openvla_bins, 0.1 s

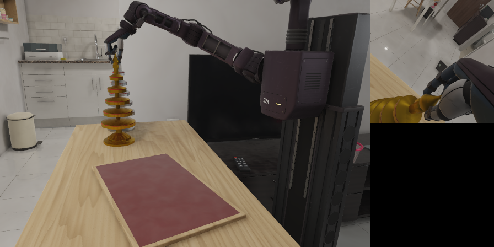R -260 -233 1010, -2 96 27, -96 6 -26, 7, tips 2 25 105, 18 50 106, 6 38 59, -8 35 53, -18 34 48. Base. Camera 372, 2 -96 -27

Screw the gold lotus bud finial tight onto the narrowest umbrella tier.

128 128 128 128 128 128 0 129 129 127 128 130 128 128 128 128 128 128 128 128 128 128 128 128 128
